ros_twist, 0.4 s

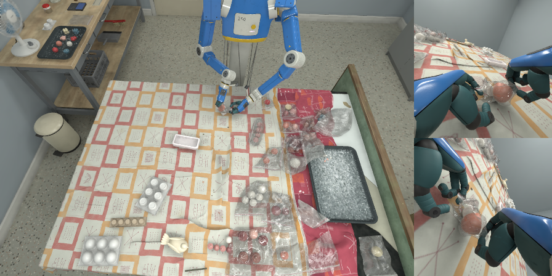R 462 -159 797, -4 -35 -93, 99 -12 0, 0, tips 17 37 106, 19 50 108, 7 45 63. L 476 -71 774, -14 -85 -50, -99 16 1, 12, tips 17 -28 107, 17 -66 108, 7 -44 74. Base. Camera 1497 -142 2072, -51 -4 -86, -7 100 -1

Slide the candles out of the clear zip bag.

right_twist: {linear: {x: 0.006, y: 0.012, z: 0.028}, angular: {x: -0.18, y: 0.03, z: 0.00}}
right_gripper: {position: 0.000}
right_thumb: {thumb_x: 0.000, thumb_y: 0.000, thumb_z: 0.000}
right_index: {index_x: 0.000, index_y: 0.000, index_z: 0.000}
right_middle: {middle_x: 0.000, middle_y: 0.000, middle_z: 0.000}
left_twist: {linear: {x: 0.004, y: 0.063, z: 0.031}, angular: {x: 0.00, y: 0.00, z: 0.00}}
left_gripper: {position: 0.012}
left_thumb: {thumb_x: 0.000, thumb_y: 0.000, thumb_z: 0.000}
left_index: {index_x: 0.000, index_y: 0.000, index_z: 0.000}
left_middle: {middle_x: 0.000, middle_y: 0.000, middle_z: 0.000}
cmd_vel: {linear: {x: 0.000, y: 0.000}, angular: {z: 0.000}}
